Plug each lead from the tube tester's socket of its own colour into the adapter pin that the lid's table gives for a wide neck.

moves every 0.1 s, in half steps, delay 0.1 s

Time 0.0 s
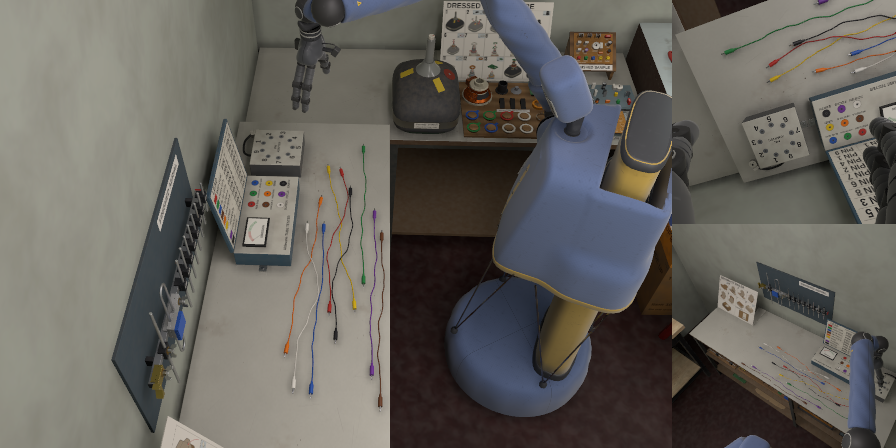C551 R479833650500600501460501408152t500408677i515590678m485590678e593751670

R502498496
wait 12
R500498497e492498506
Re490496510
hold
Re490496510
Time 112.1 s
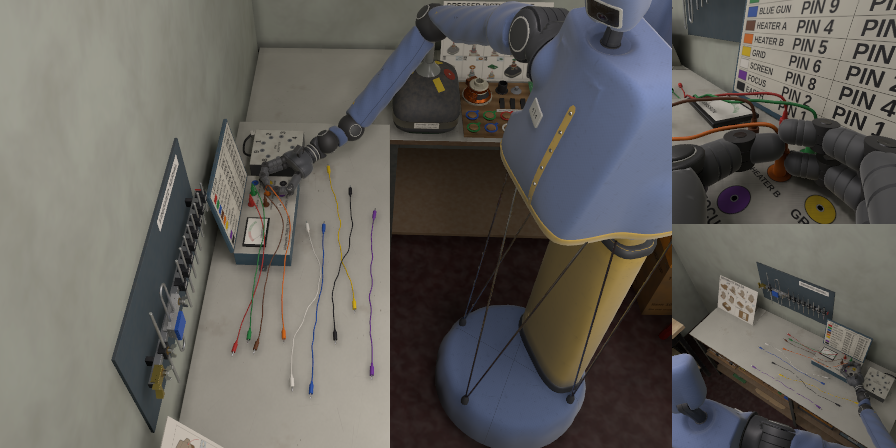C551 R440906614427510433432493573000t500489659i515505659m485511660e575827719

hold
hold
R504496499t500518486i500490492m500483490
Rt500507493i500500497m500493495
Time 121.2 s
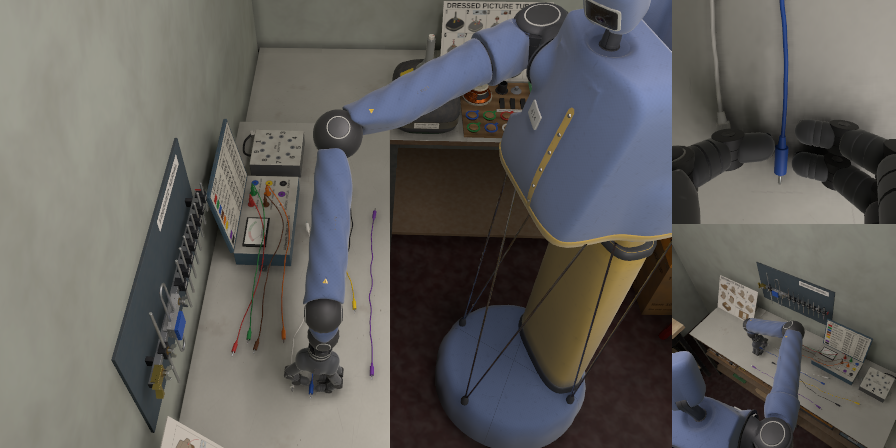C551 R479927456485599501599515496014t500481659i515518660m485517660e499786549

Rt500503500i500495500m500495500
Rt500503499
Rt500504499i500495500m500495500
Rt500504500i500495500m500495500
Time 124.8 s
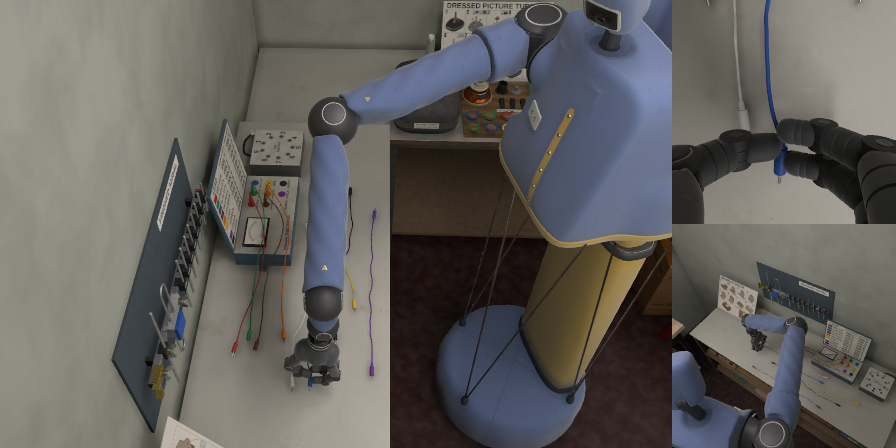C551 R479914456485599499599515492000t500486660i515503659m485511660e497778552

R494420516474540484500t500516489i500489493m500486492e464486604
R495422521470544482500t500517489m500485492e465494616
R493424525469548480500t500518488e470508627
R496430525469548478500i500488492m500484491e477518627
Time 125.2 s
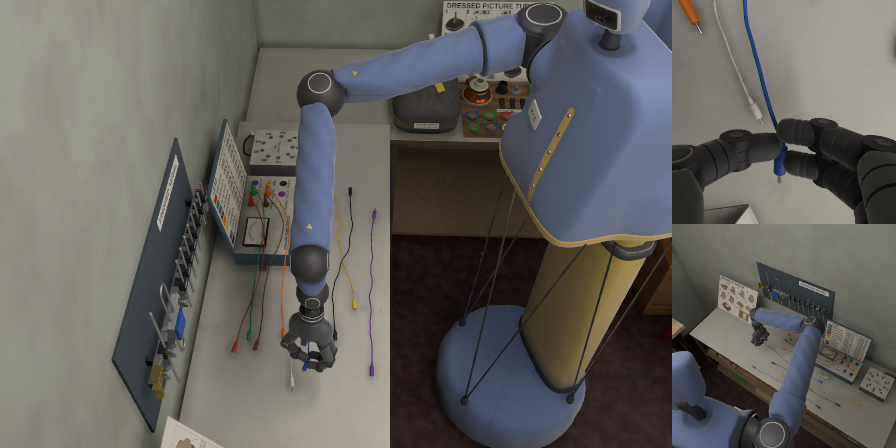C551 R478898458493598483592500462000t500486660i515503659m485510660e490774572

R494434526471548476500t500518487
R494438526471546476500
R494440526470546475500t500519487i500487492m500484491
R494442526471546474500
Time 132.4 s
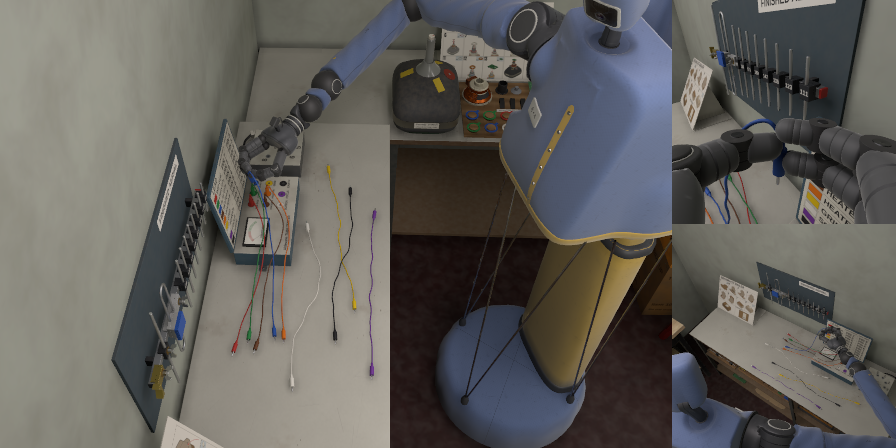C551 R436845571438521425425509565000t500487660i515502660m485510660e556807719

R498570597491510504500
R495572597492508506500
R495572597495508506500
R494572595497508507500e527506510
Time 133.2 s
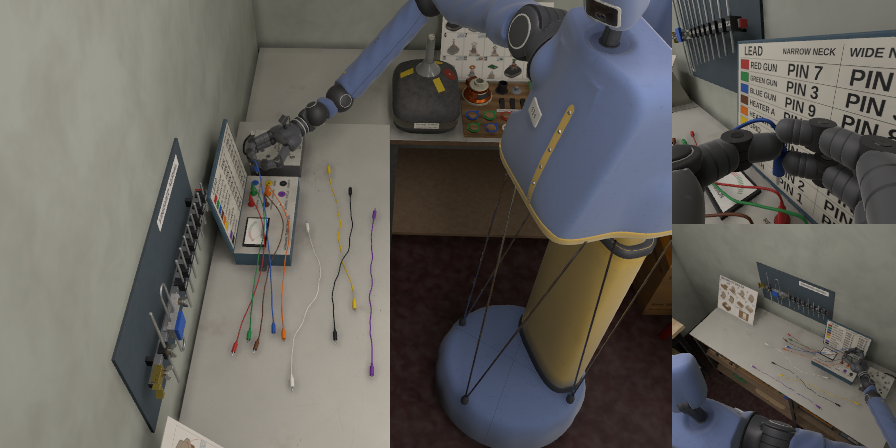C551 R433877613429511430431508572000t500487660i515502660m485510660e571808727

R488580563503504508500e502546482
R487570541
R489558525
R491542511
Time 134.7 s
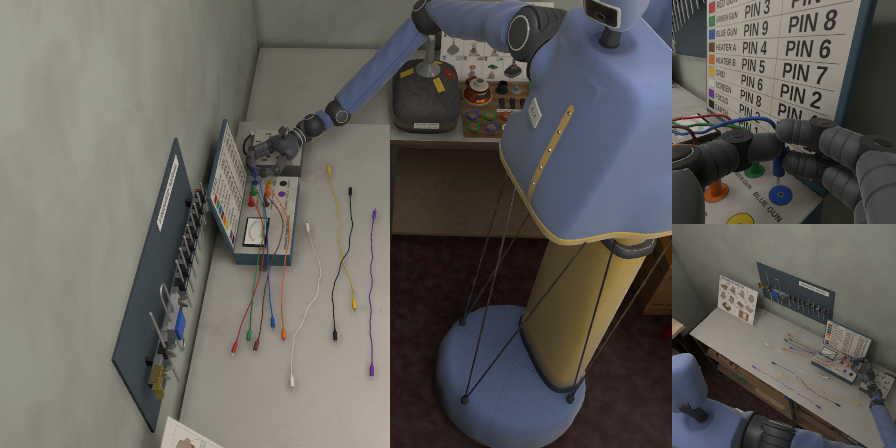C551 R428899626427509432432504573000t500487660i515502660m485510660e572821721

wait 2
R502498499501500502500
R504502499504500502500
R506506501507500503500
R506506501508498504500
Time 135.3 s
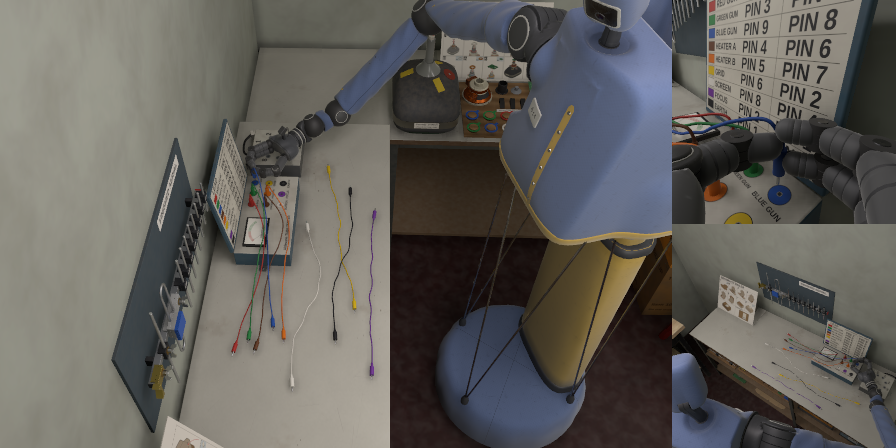C551 R428900626427509432432502573000t500487660i515502660m485510660e572821721

R503506500508498504500
R500506497506500501500
R499506496
R498506494
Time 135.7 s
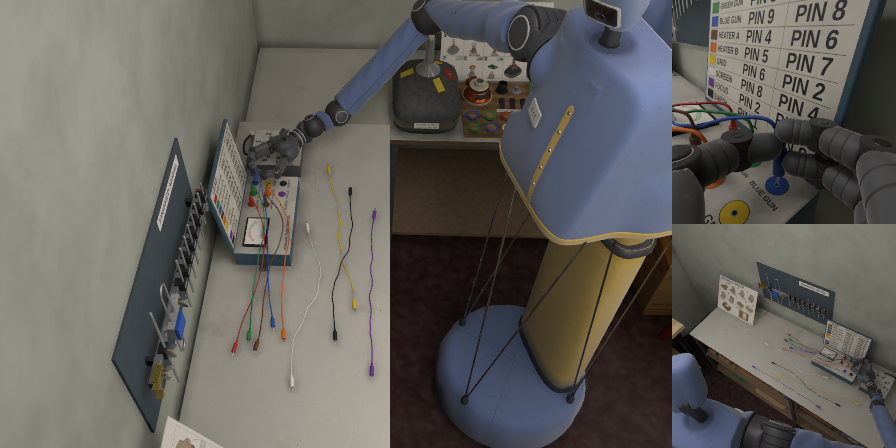C551 R429902627428511432431497573000t500487660i515502660m485510660e571821721

R499506496
R500506497
R502506499
R504510499
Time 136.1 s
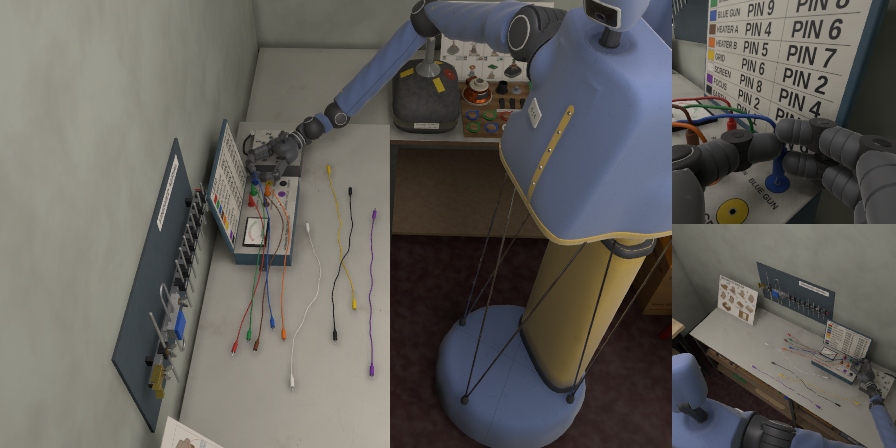C551 R428904626428511432431497573000t500487660i515502660m485510660e571823720

R504512499
R504514499
R503514500
R503518500
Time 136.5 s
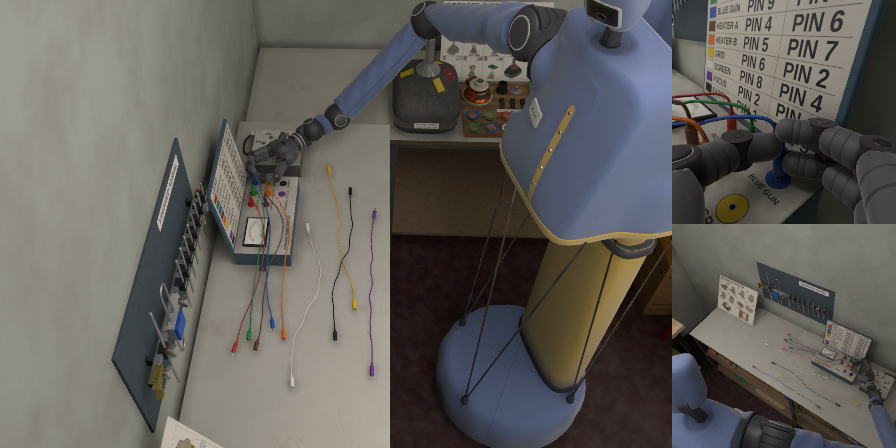C551 R428905626428511432431497573000t500487660i515503660m485510661e571824719

R503522500
R503524500
R500498500500500500500
R500490497
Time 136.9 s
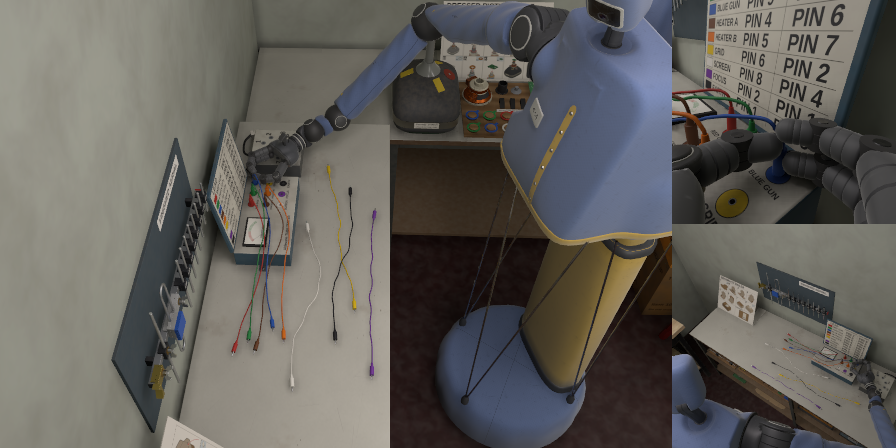C551 R428906626428511432431497573000t500487660i515503660m485510661e571825718

R500492497
hold
hold
hold
hold
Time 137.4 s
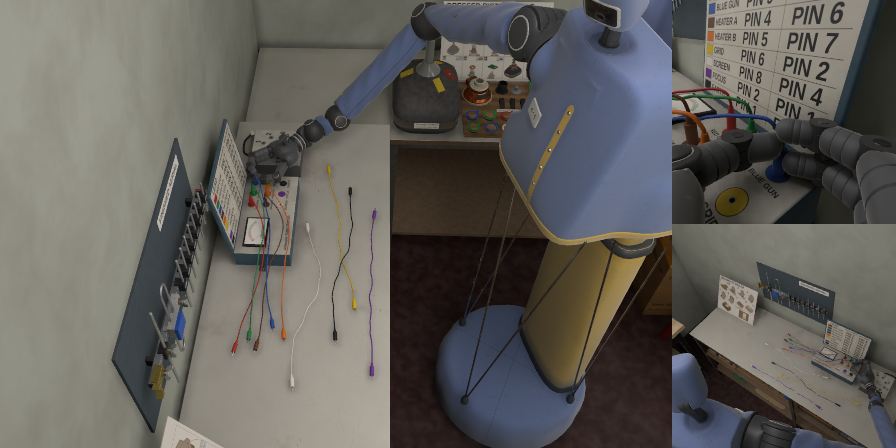C551 R428906626427511432432498573000t500487660i515502660m485510661e571825719

R503490498t500519486i500488491m500484490
R503488498t500507492i500501496m500496495
Rt500494498i500515499m500508498
R503488500t500490500i500518500m500512499
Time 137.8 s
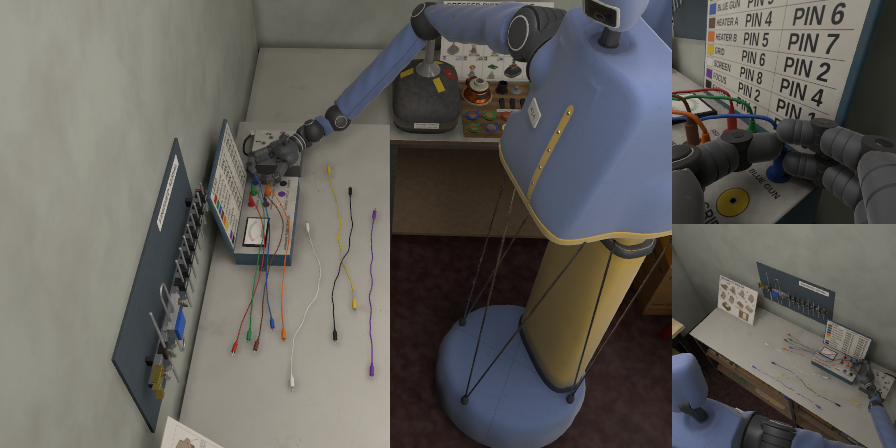C551 R428906626427511432431498573000t500487659i515505659m485510660e571825719

R515482511t500488502i500518502m500513501
R532476517502498499500t500493501i500509502m500510502
R545450508506496501500t500498500m500503501
R552426487512492504500t500501499m500499500
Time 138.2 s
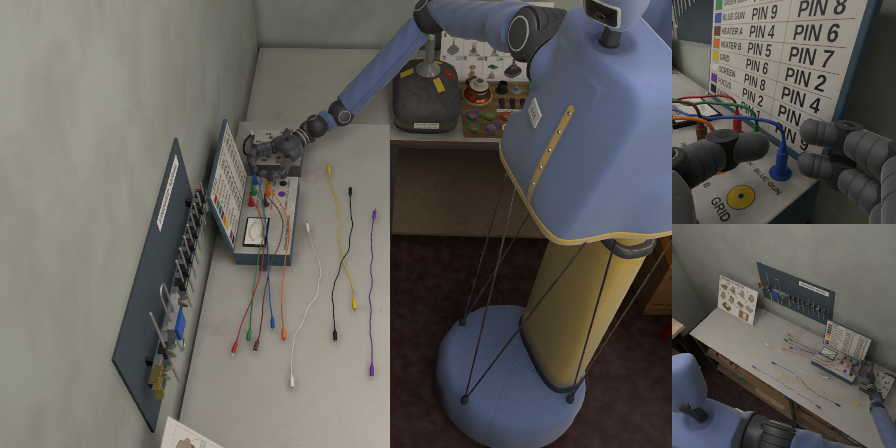C551 R432902629428512432431497572024t500476659i515522660m485523660e573821722

R553416450520484508500i500499500
R550418415527476510500e486430522
R541430392529470514500e476452507
R533444384530466515500e469476495
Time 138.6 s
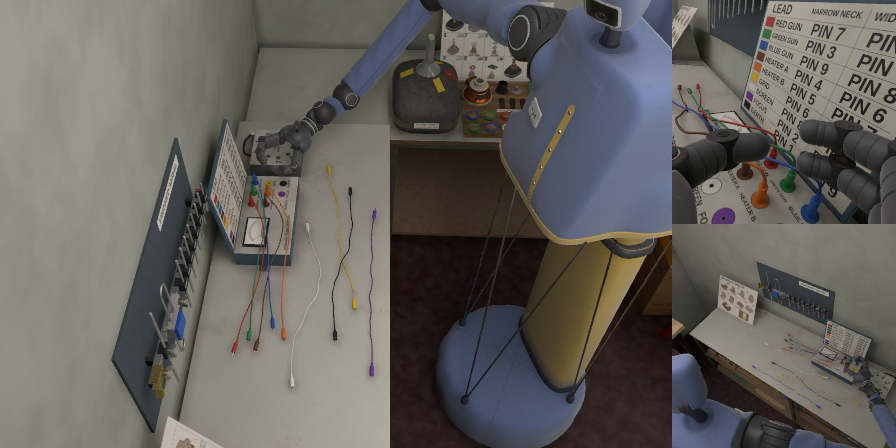C551 R443885616436519426423482562022t500477659i515522660m485522660e574805729

R528458380531462520500e460492485
R526464381531458522500
R523470383532456524500
R521476385531454527500
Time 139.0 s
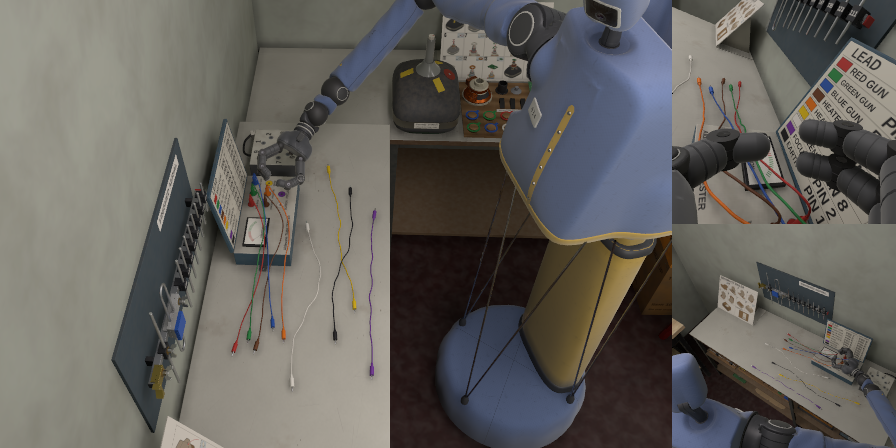C551 R448877591454528416415459533022t500477659i515521660m485522660e567802727

R518482387529450531500
R515484389528448532500
R514486392528448532500e412508438
R514488395527448535500e404500431
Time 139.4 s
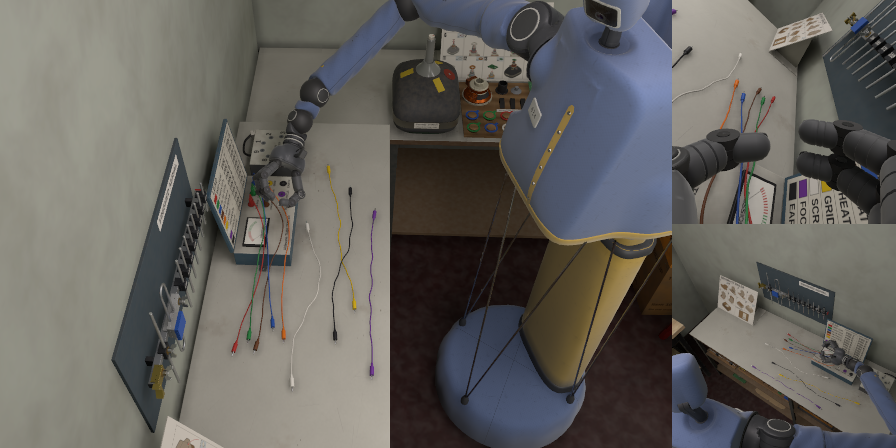C551 R452874568477538410423437493022t500477659i515521660m485522660e553806718

R511492399524448537500e404498423
R514494399522448538500e404496416
R513496400522448538500e402486410
R512496403522446538500
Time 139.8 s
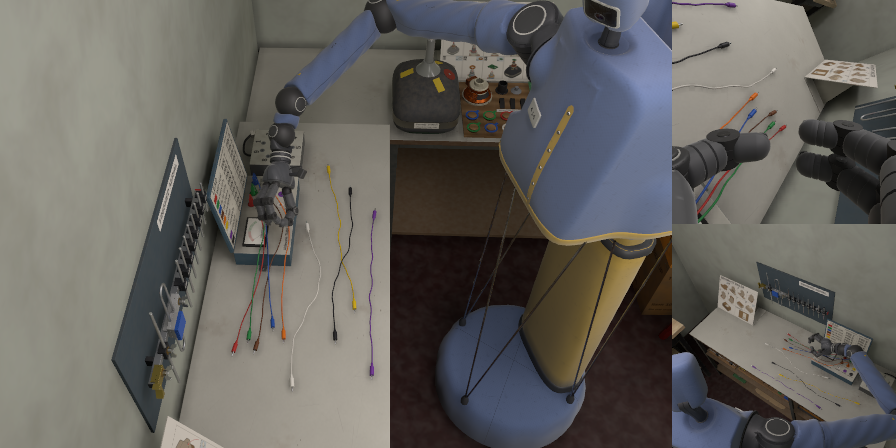C551 R455874546499550413453423457022t500477659i515521660m485522660e534806703

R511498404521446537500
R512500403519446538500
R513502405519446538500
R513502405521444539500e414452375
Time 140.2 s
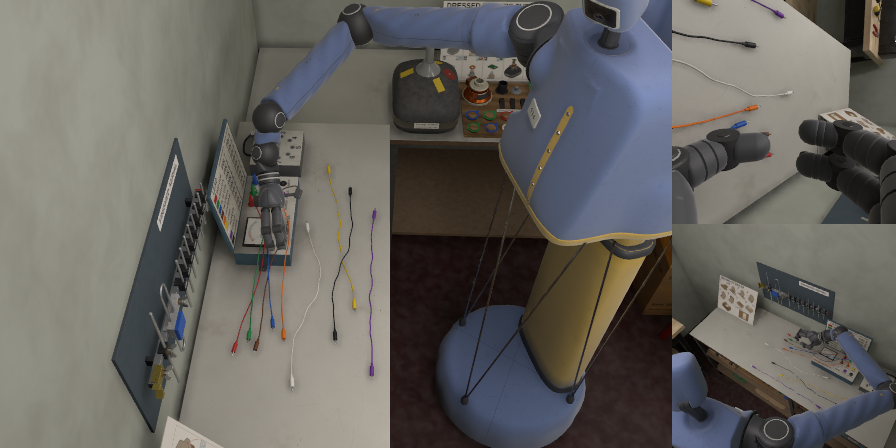C551 R458875526516563424497423436022t500477659i515521660m485522660e514801681

R513506405519444541500e416440368
R512508403518446539500
R512510403518446536500
R515512401520444535500
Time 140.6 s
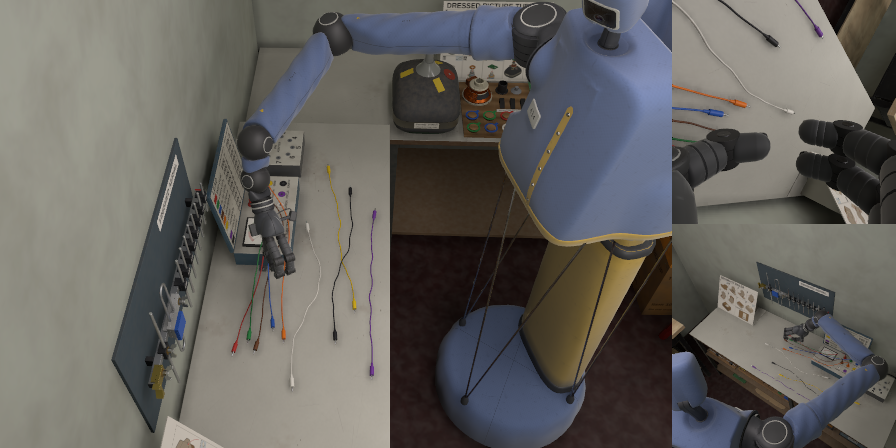C551 R460877507524577441544438436022t500477659i515521660m485522660e497790655

R515516401521444537500
R515518401521446537500
R515522404522448534500
R516526405521450529500
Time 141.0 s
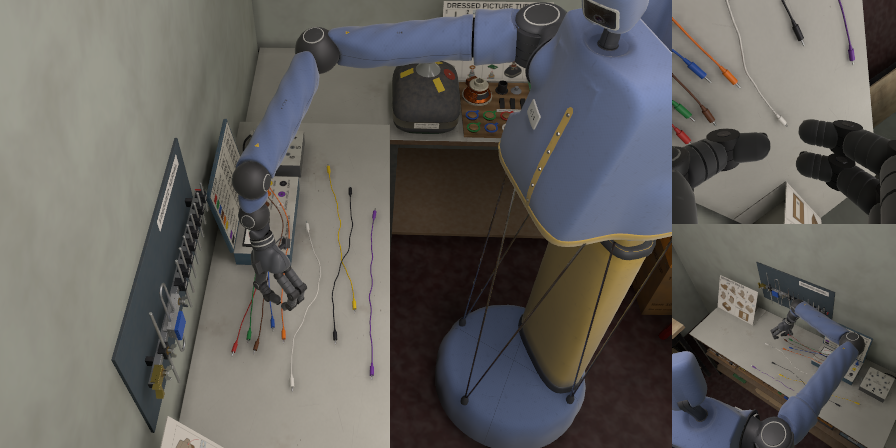C551 R462882487522590463581462455022t500477659i515521660m485522660e487779621

R516530408520452528500
R514534412520456528500
R514542416521458527500
R514550419520460525500
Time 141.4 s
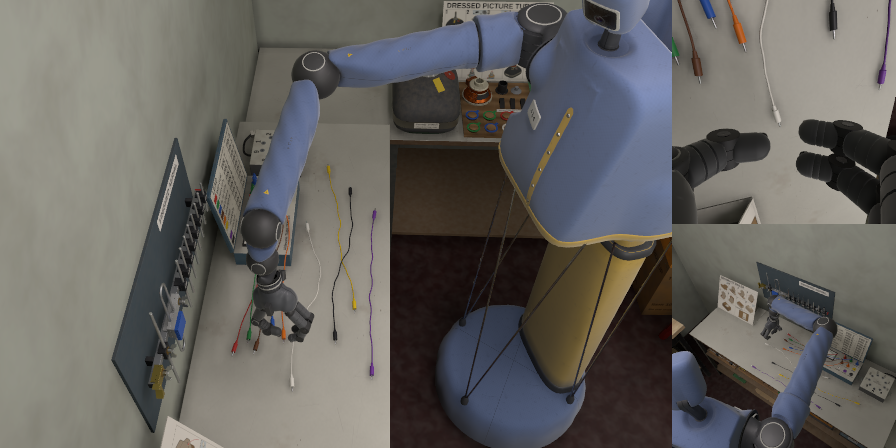C551 R464890468513598483597484483022t500477659i515521660m485522660e486771586

R513556429518464522500
R512558447517470517500
R508554467512478514500
R506542484507490510500
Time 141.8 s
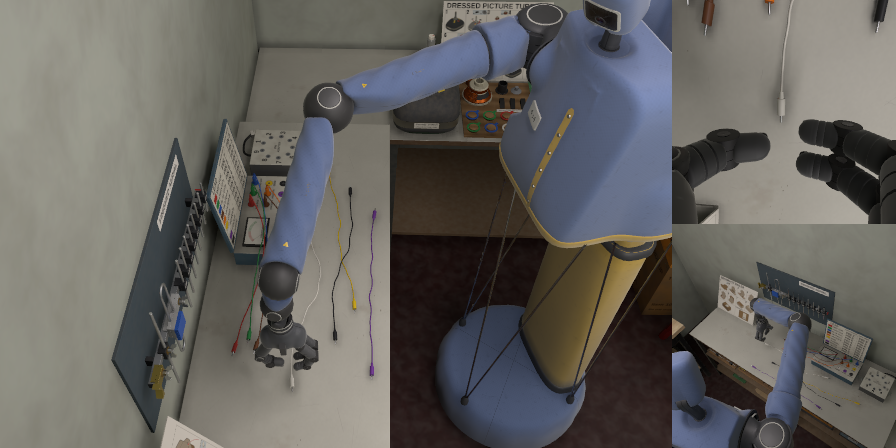C551 R466901456503600498600498507022t500477659i515521660m485522660e494771556

R504530495503498505500
hold
hold
hold
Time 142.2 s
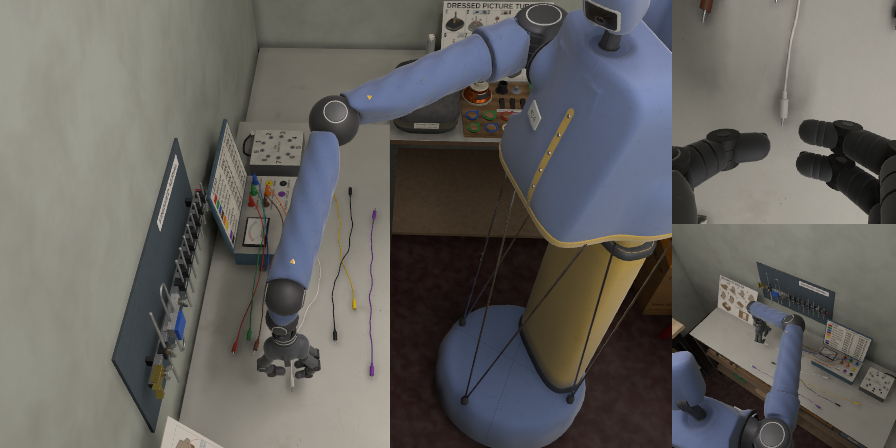C551 R466907454500600500599500510022t500477659i515521660m485522660e498775549

R503498500
hold
hold
R502500503
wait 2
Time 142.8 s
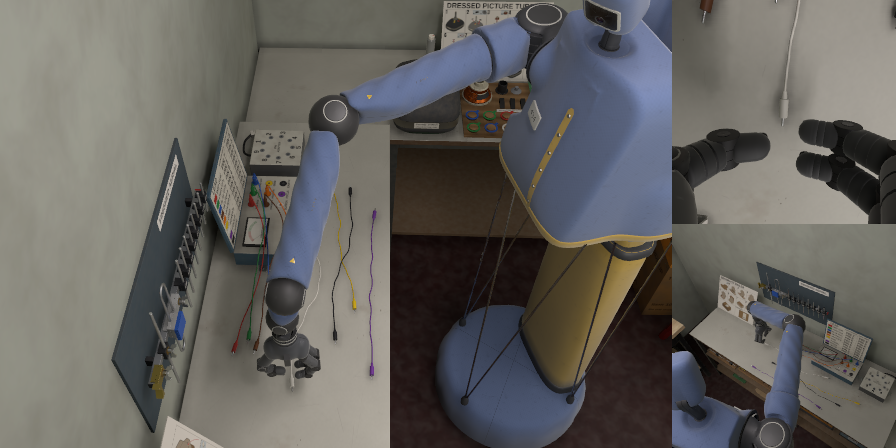C551 R466907454500600500599500510022t500477659i515521660m485522660e497775549

hold
R502506503
R501516509
R500530517
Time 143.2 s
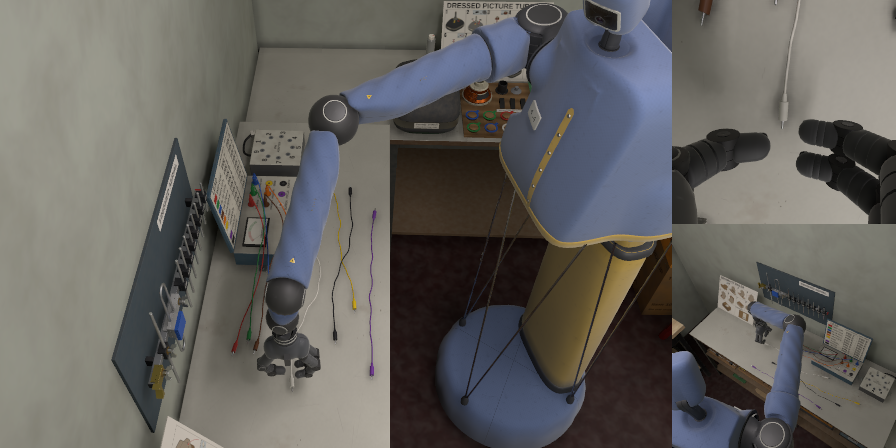C551 R466908455500600500599500510022t500477659i515521660m485522660e497775549

R499540523
R501546522
R502544516
R503542510500502500500
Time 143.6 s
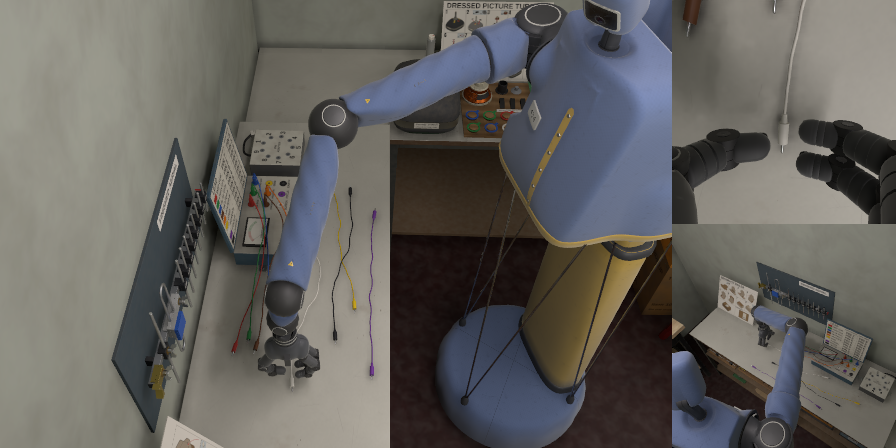C551 R465917459500600500599500510022t500477659i515521660m485522660e497780552

R502538506
R501528502
R502518499
hold
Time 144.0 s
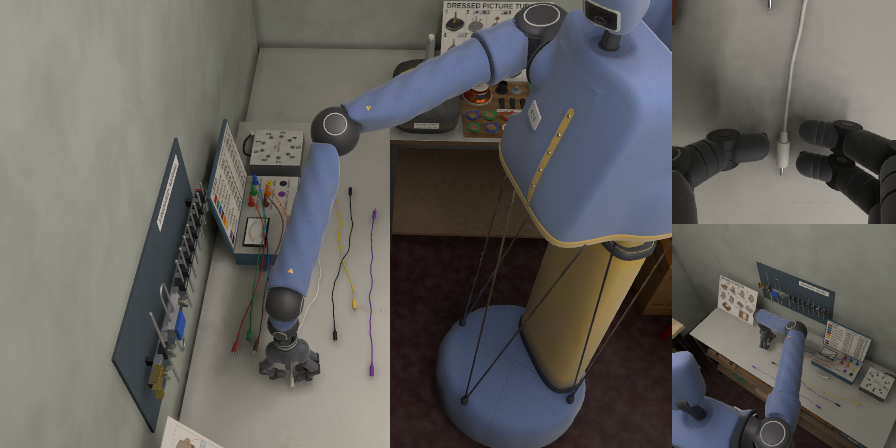C551 R465925461500600500600500509022t500477659i515521660m485522660e498786552

R503500500
hold
hold
hold
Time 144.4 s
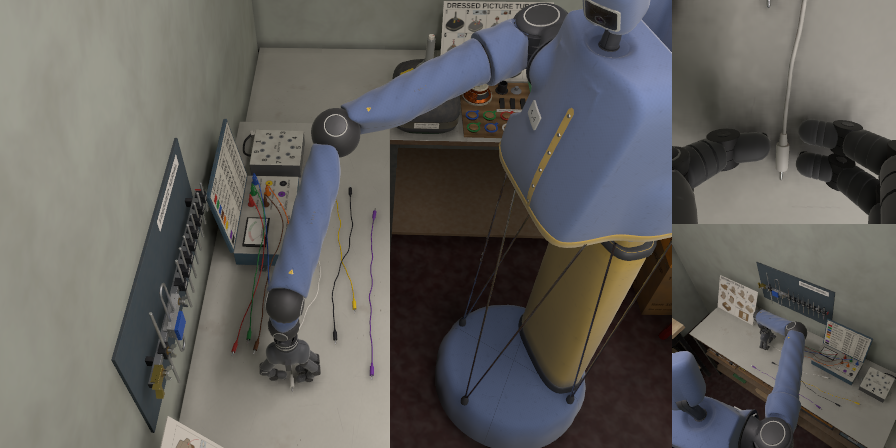C551 R465926461500600500600500509022t500477659i515521660m485522660e498787551

R502498499
R503500500
R503504500
R503504500
R504504499
R503504500
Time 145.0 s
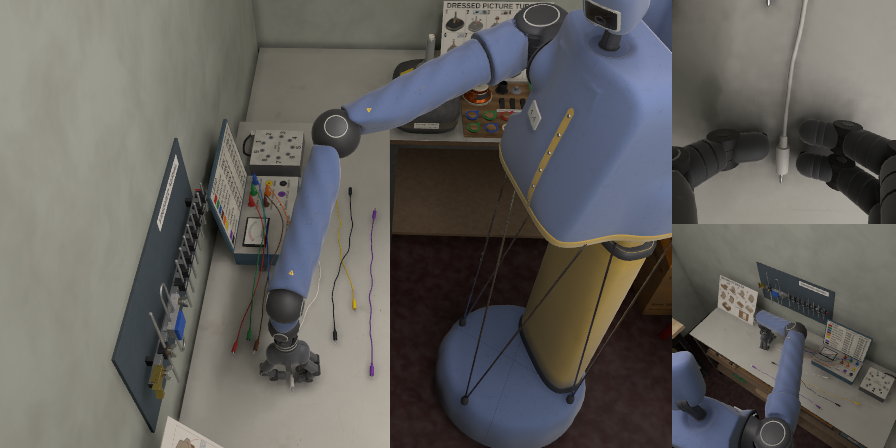C551 R465927461500600500600500509022t500477659i515521660m485522660e499788551

R502504499
R502504499
R504504499
R503498500
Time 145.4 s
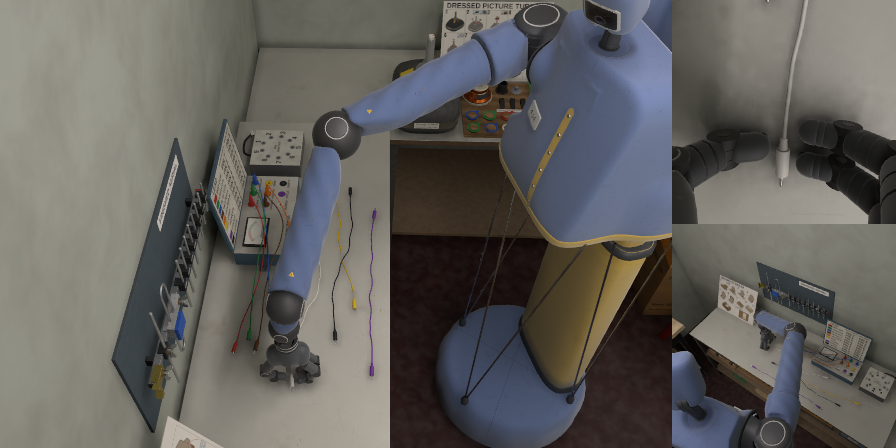C551 R465928461500600500600500509022t500477658i515521660m485522660e499789551

Ri500501500
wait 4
R503500500
R503502500t500504500i500496500m500496500
R503504500t500505500i500495500m500495500
hold
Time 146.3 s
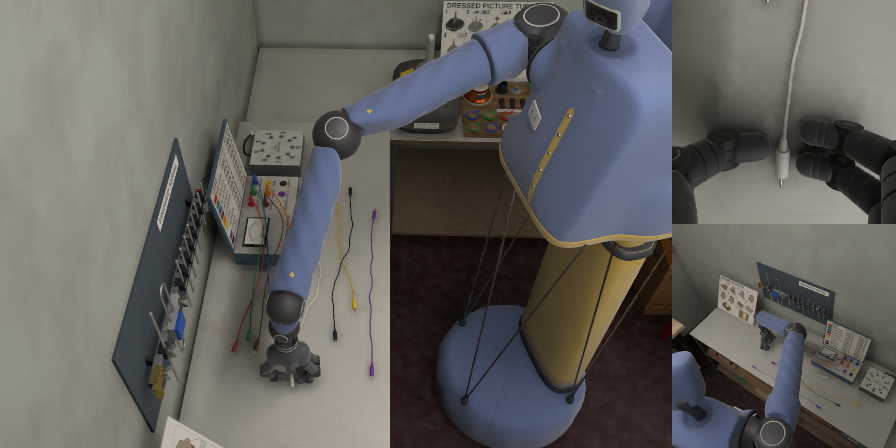C551 R465928461500600500600500509021t500478658i515521660m485521660e499789551

Rt500503501i500496501m500496501
Rt500502501i500496501m500496501
Rt500502501i500496501m500496501
Rt500503500i500495500m500495500
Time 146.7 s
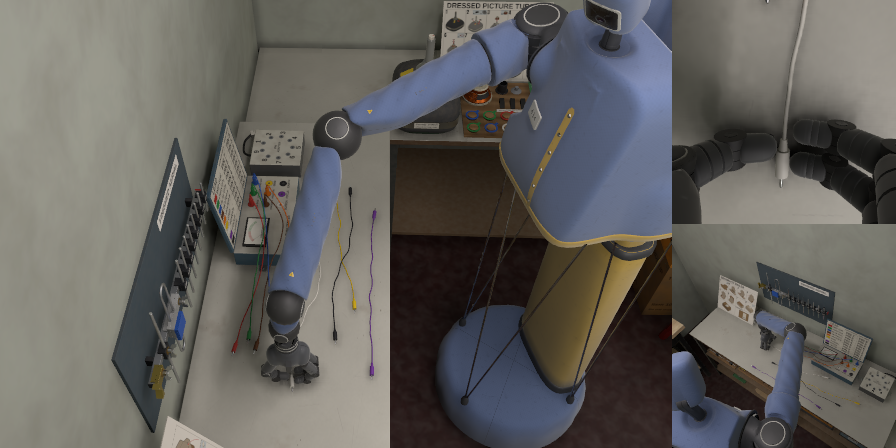C551 R465928461500600500600500509010t500483658i515516660m485515660e499789551

Rt500504500i500495500m500495500
Rt500499500i500495500m500500501
Ri500495500m500501500
Ri500495500
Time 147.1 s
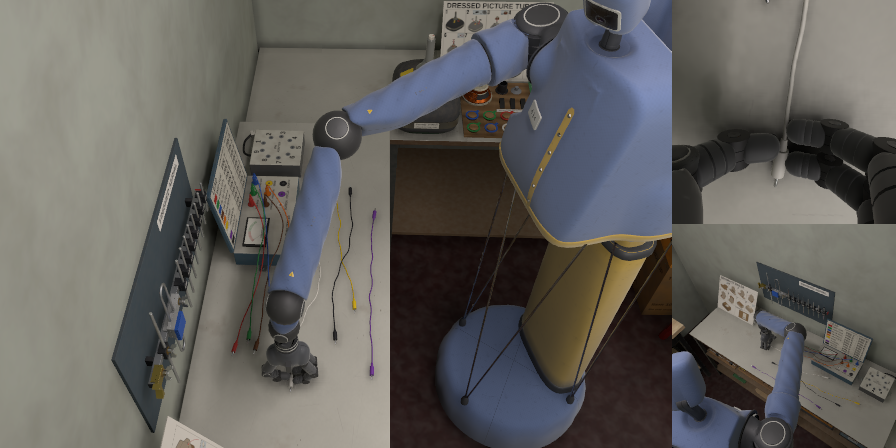C551 R465928461500600500600500509004t500485658i515511660m485512660e499789551

R503502500500500500500i500495500
Ri500496501
R502502499t500500501i500499501
Rt500506498i500497498m500496498
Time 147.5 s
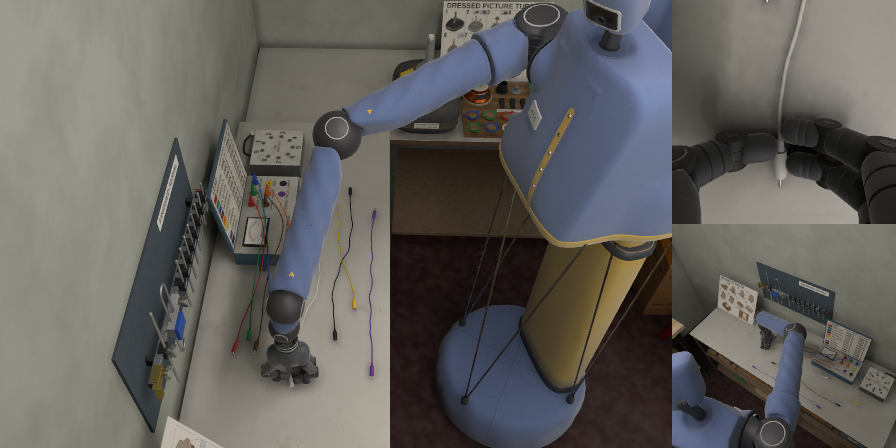C551 R465928461500600500600500509003t500483658i515506660m485513660e499789551

Rt500511495i500493496m500491496
Rt500515492i500490494m500488494
Ri500490494m500488494
R503500500i500490494
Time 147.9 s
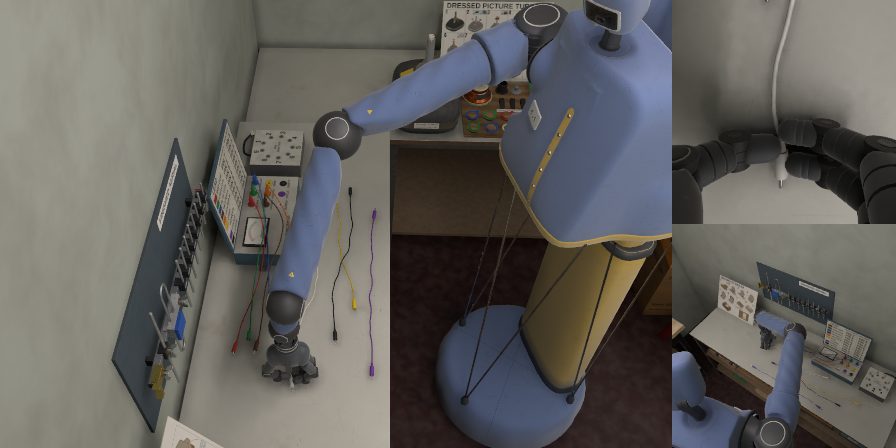C551 R465928461500600500600500509000t500487657i515504659m485512659e499789551

R503496500t500513492
R503488500
R502480499t500512493i500491495m500489495
R502474499t500508496i500493497m500492497
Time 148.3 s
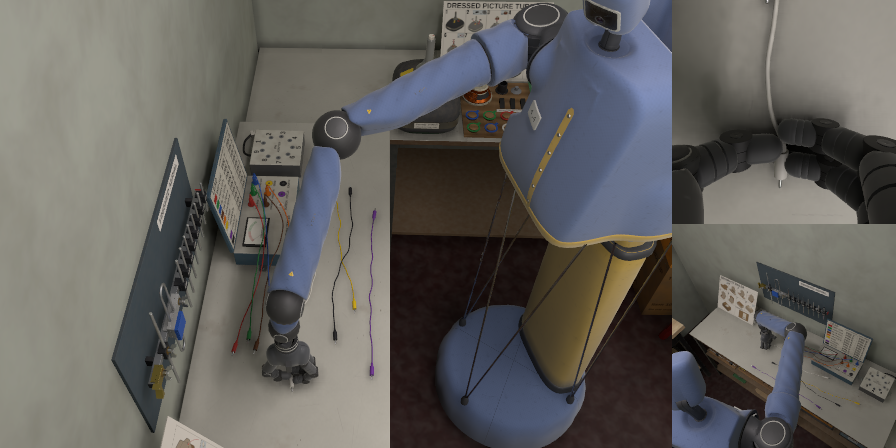C551 R465928461500600500600500509000t500487657i515504659m485512659e499788551

R502472499t500505497i500496498m500494498
R504472499t500506497i500495498
R504482499m500493497
hold
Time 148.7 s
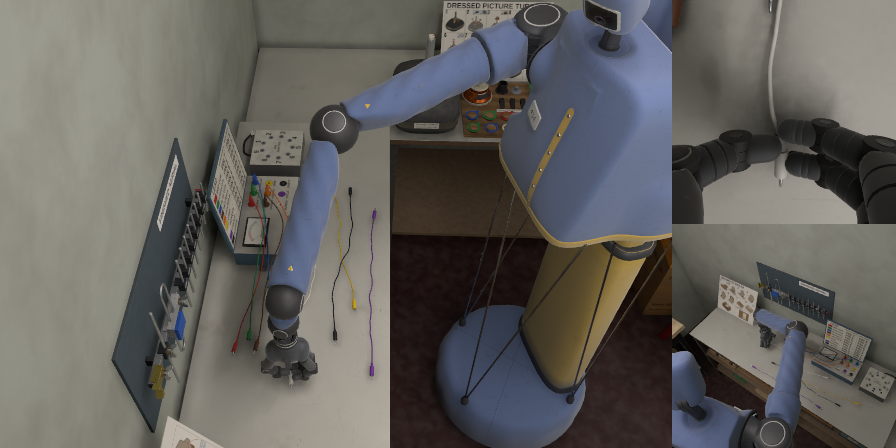C551 R465922461500600500600500509000t500486658i515504660m485512660e497785553

hold
hold
R502496499
hold
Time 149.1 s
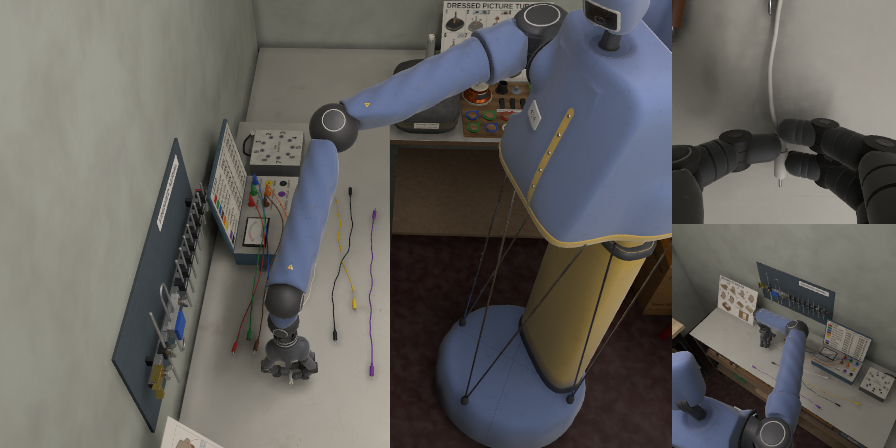C551 R465922461500600500600500509000t500486658i515504660m485512660e497785553

R503496498
R503496498
hold
hold
hold
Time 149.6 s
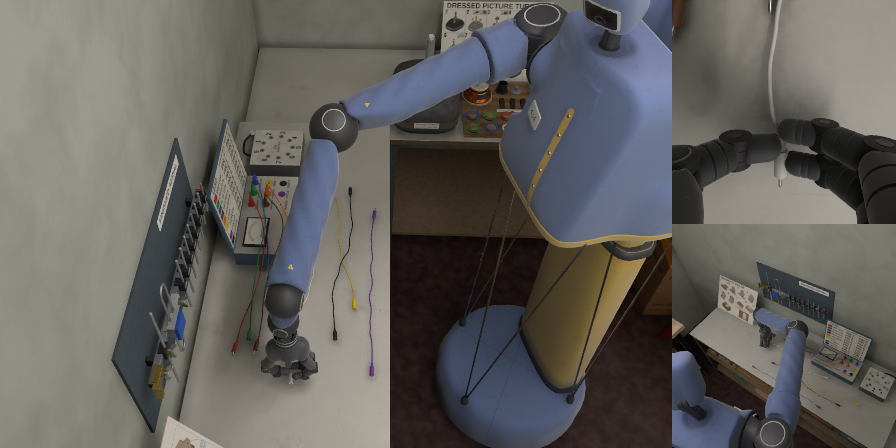C551 R465921461500600500600500509000t500486658i515504660m485512660e497784553

R502478499t500509495i500493496m500491496
R502454499497504500500
R501434502490518497500
R502426506484532494500t500511494i500492495m500490495
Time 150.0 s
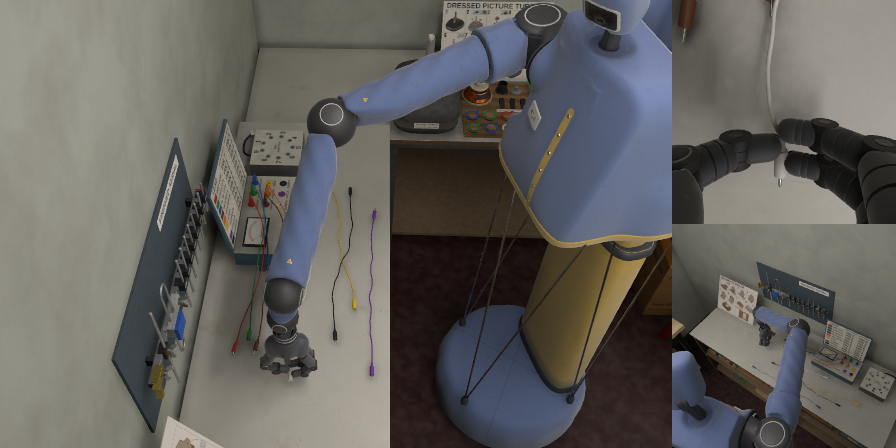C551 R465915460500600498600500506000t500486658i515504660m485511660e496782555

R499420508477542492500
R495418511473548490500t500513493i500491494m500489494
R494420512471552486500t500515491i500489493m500487493e473504615
R495426511471552484500t500516490i500487492m500485492
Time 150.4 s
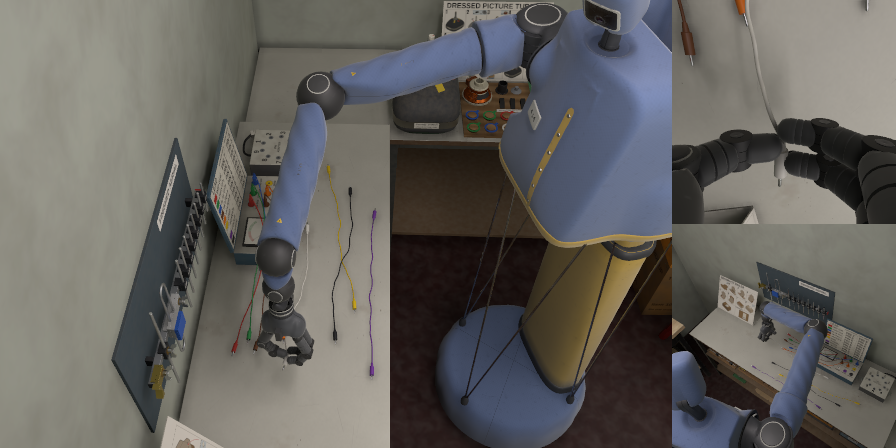C551 R464899462502598481597493475000t500487658i515504660m485511660e489779575

R495430511473552482500t500518488i500486491m500483491
R495434511472552481500t500520486i500484489m500482489
R495438511471552479500m500482490
R496440512472550478500
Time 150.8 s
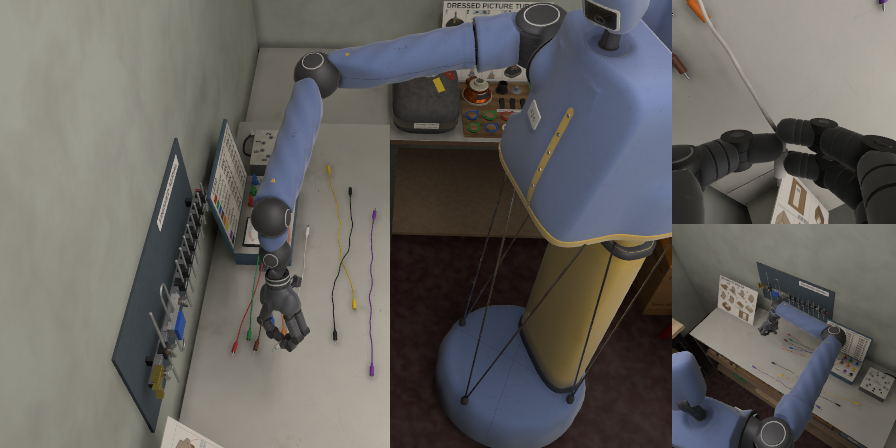C551 R463884464503592460579474444000t500487659i515503660m485511660e486782599

R496442512471548476500
R495444511470548475500e515546590
R495446511471548474500
R497444510470548472500
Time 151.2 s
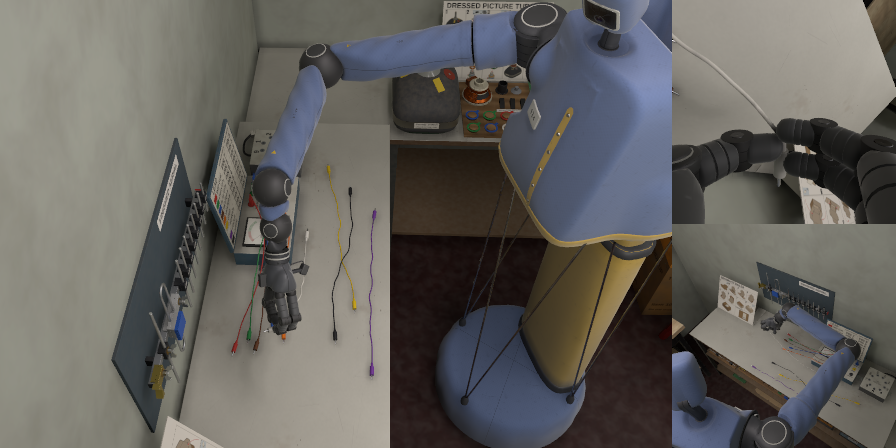C551 R461872466500581442548449429000t500487659i515503660m485511660e488790619

R497446510469546470500
R498446511469544470500
R497446510469542470500
R497446510466542470500
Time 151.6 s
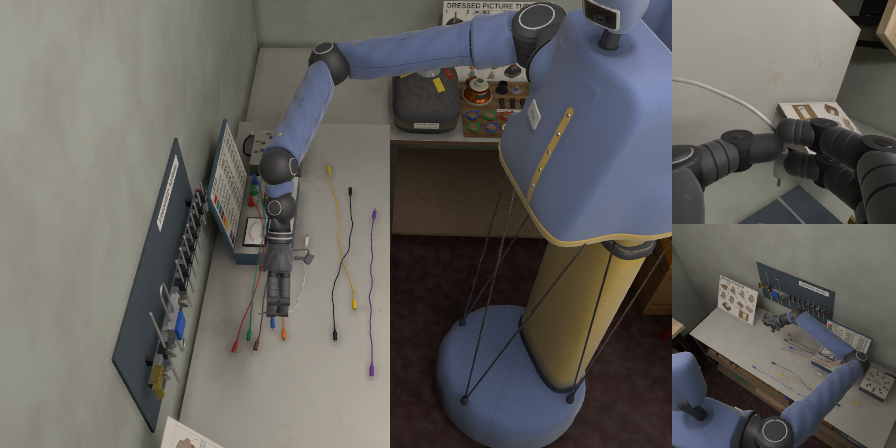C551 R460860468493568427510428431000t500487659i515503660m485511660e494801635

R497448510465540468500e537556559
R499446508466538465500
R497444507465536464500
R499446508463536465500
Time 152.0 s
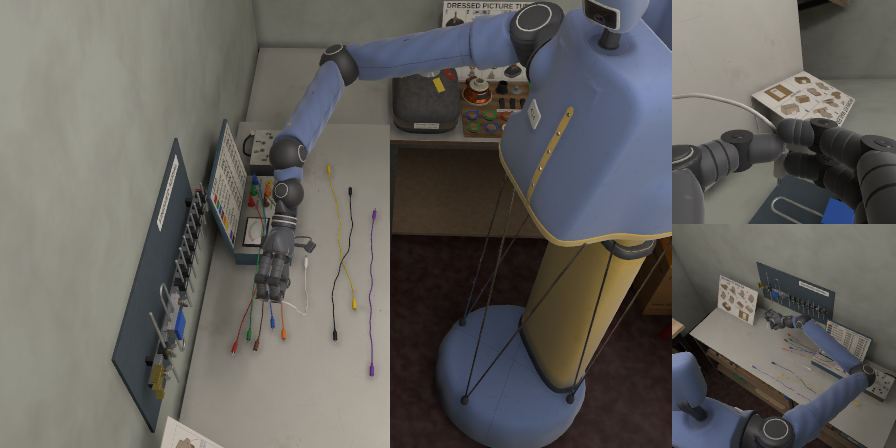C551 R458848470485552416473416453000t500487659i515503660m485511660e501811646

R499444508463534465500
R499440506462532463500
R497438507460530465500
R497436507460528465500e540554518
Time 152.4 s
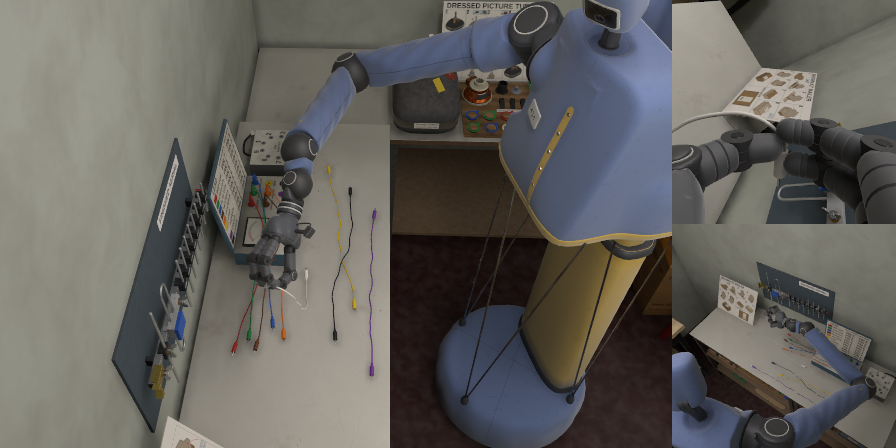C551 R457835472475534409442419486000t500487659i515503660m485511660e509823653

R497430507459526463500e538552512
R497426507459524463500e535552505
R499426506461520466500e530548498
R500422503466516473500e523536494
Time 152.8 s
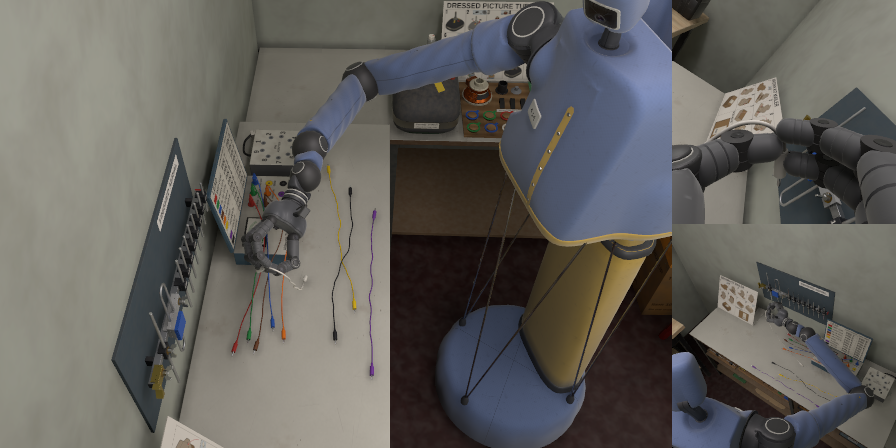C551 R455820475464516408423439519000t500487659i515503660m485511660e516834656

R500422503480510485500e504508495
R501424502492504496500e486484498
R502440499e483478500
R502460499498500501500t500519487i500485490m500483490e488482501
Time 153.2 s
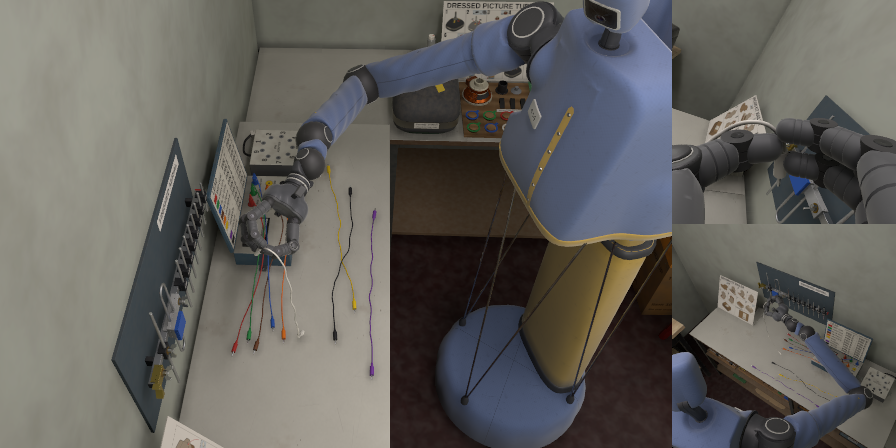C551 R455804476460508409419450531000t500487659i515503660m485511660e517836654

R502480499t500516490i500488493m500486493e497490502
Rt500512492i500491494m500489494e500498503
R503496498t500510495i500493496m500491496
Rt500510494
